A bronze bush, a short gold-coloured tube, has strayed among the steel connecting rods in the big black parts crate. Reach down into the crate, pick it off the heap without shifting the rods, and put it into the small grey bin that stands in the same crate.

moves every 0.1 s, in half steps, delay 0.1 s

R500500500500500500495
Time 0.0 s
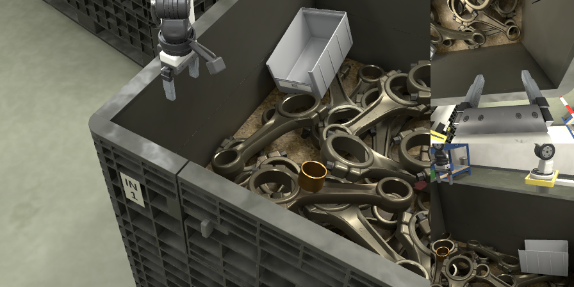C548 R475701472500600500444500417068

R508504500500496500500
R520510500500492502492
R541520501499484504500
R560530502499476506495
R576538502500468508500
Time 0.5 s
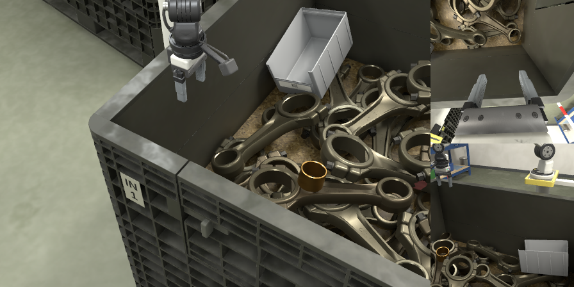C548 R482704472498600499451498413054

R584542502500466508495
R588544501497464507500
R588544501497464507495
R589544503499464506500
R586544502497462507495
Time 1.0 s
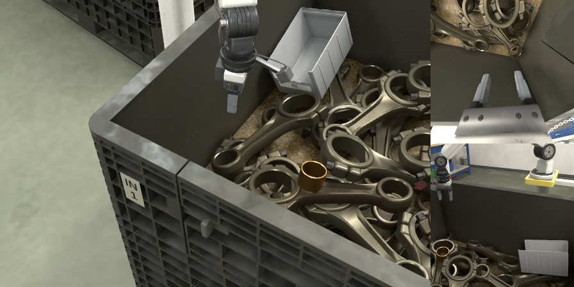C548 R504715472491600497481495402044

R586546502497462507500
R588548500497464507495
R588552500497464507500
R586558500497464507495
R582566499497466507500
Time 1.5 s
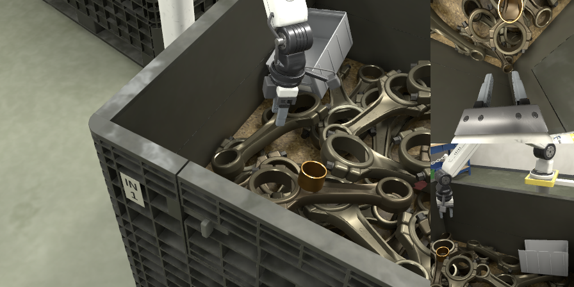C548 R526728472487599491515493401029

R578572500497466507495
R567578498497472507500
R553582497497478505500
R532572495498486502500
R514552497
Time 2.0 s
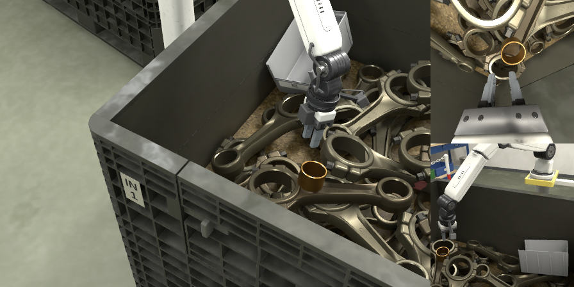C548 R543748472484598486539493408024

R503530497500498500500
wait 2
R500500500
hold
R500502500
R496508501
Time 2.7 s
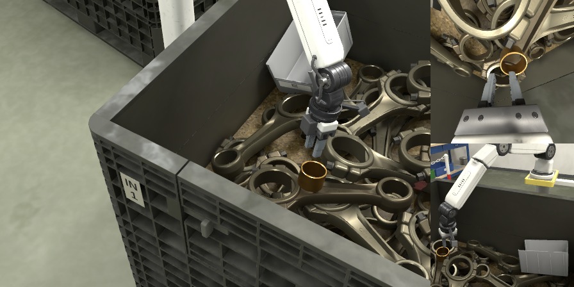C548 R544754472484598485541493409024

R494520499
R492532500
R491540498
R490544494498500500500
R490544494
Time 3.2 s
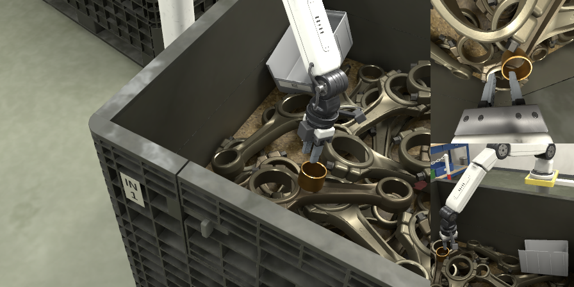C548 R543759471484598485541493409024

R493534495
R495522497
R498512498
hold
hold
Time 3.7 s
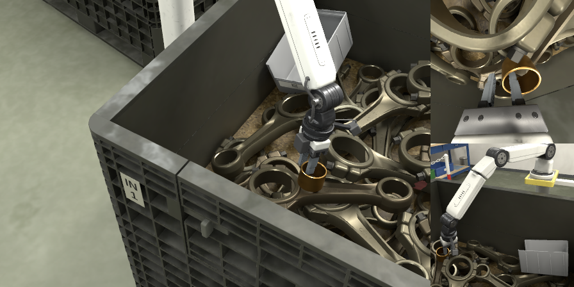C548 R541767470484598485541493409024

R502498500500500502476
hold
R500500500
hold
hold
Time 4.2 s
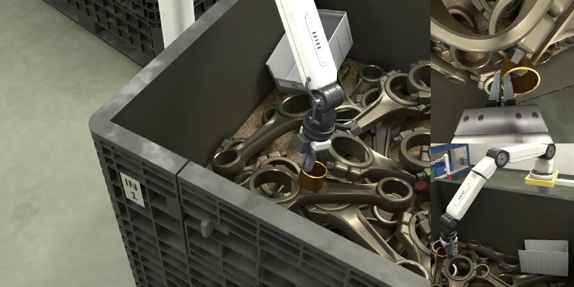C548 R542767470483597485541493409004

hold
R500488502
R503472503500498500500
R507452503
R506436509
R504422526502496500500
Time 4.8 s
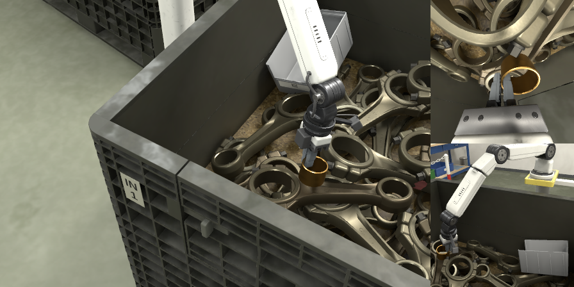C548 R542762471484597485542493409004

R504416548502492500500
R501430573502488502500
R497448593502484502500
R494470604504480501500
R493484608504480501500
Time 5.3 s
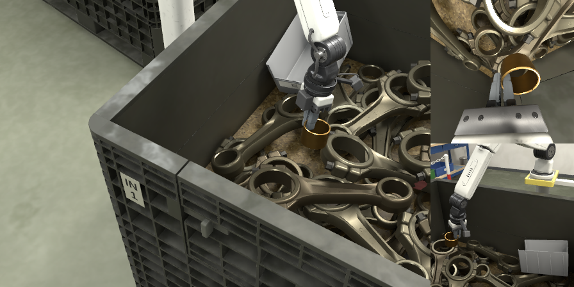C548 R542744485484598485549494413004

R491496610506480501500
R491502610506480499500
R491504610506480499500
R491502610508480498500
R493502610508480498500
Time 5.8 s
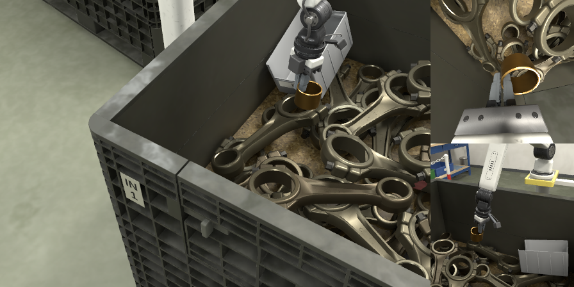C548 R540743514487598487565498424004

R493502610509480496500
R491502612509482496500
R491504612510482498500
R491506610512482497500
R493510610513482495500
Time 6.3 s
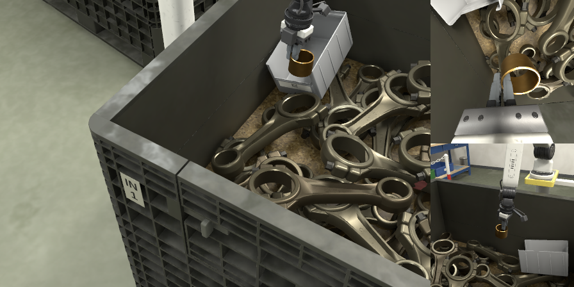C548 R538744543491599493577502436004

R497522609513484493500
R500534606515484493500
R504548593516488490500
R508558576516492490500
R509552551512496491500
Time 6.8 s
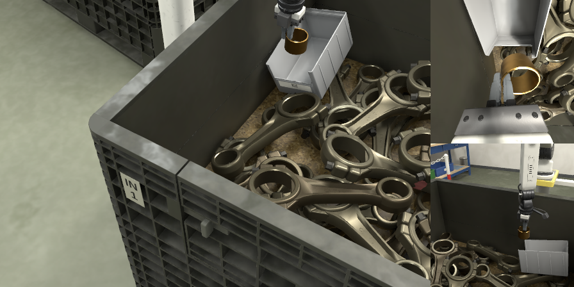C548 R538751570497600505586505449004

R509538531507498494500
R507520513503500495500
R503508503502500498500
hold
hold
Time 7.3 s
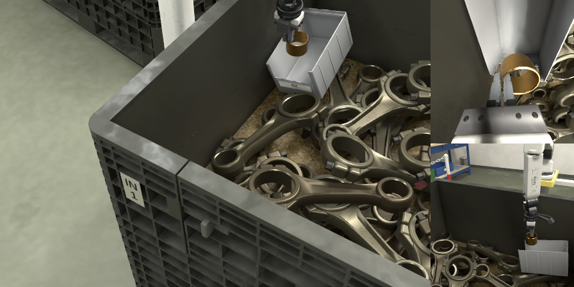C548 R539759578502599511587504451004

hold
R504512501502500498500
R509528504503502495500
R516552507504502489500
R522570508503502487500
R528584506503504485500
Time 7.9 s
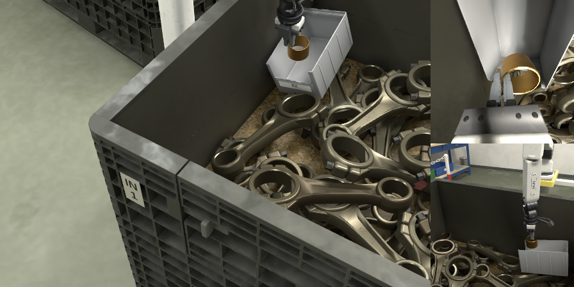C548 R541765579505599513587502450004

R532586505501504484500
R529582504498504482500
R527574502497502484500
R521558502497502488500
R515540501498502492500
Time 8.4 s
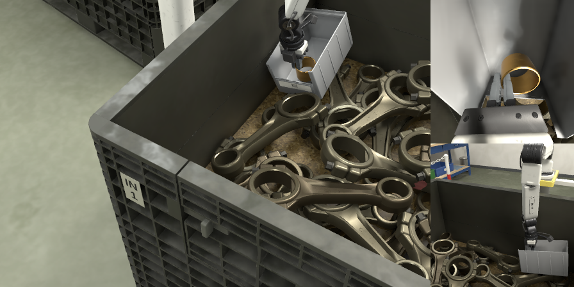C548 R548787581519597513585490448004

R510526500499502494500
R508518500497500497532
R506512499
hold
hold
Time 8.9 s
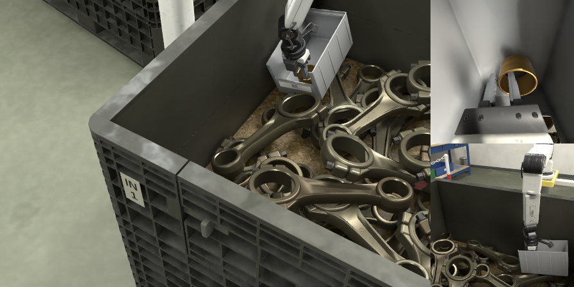C548 R551794581524596511584485447030

hold
hold
R496486499502500502500
R489470498503500505500
R481446498502498510500
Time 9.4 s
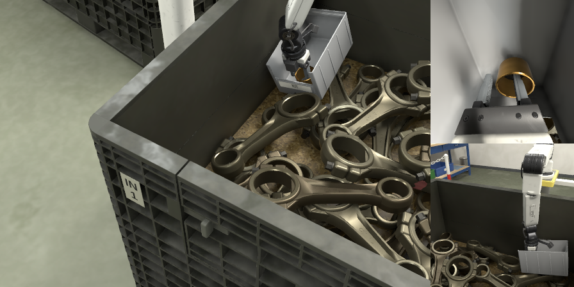C548 R551794581523597512584486447036

R473428500503498514500
R469412498503496516500
R466406495502496518532
R468406493497496517500
R472414492495496515500
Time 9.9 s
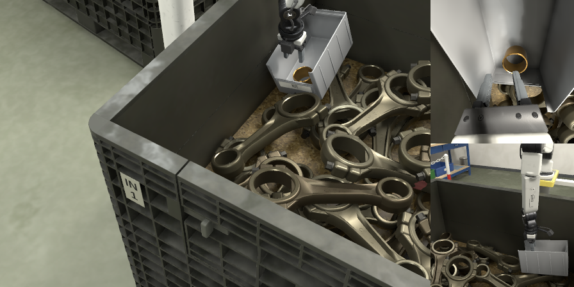C548 R544774580511598514586497449044

R480434492497498513500
R487456495498498509500
R493480497
hold
R500500500
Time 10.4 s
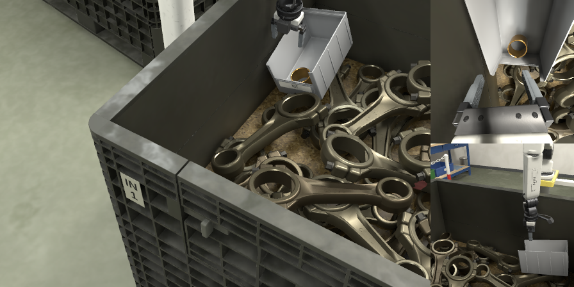C548 R539759578502599511587504451068

hold
hold
hold
hold
hold
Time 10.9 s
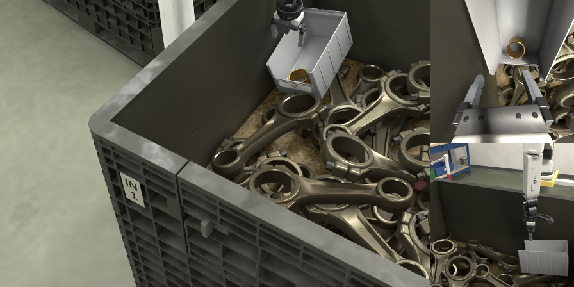C548 R539759578502599512587504451068

hold
hold
hold
hold
hold
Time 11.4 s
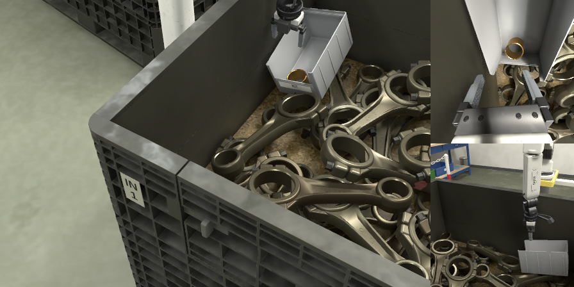C548 R539759578502599512587504451068

hold
hold
hold
hold
hold
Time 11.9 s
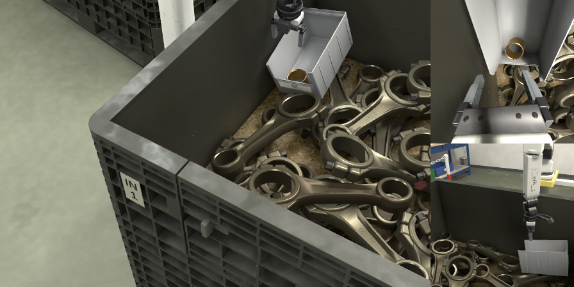C548 R539759578502599512587504451068

done
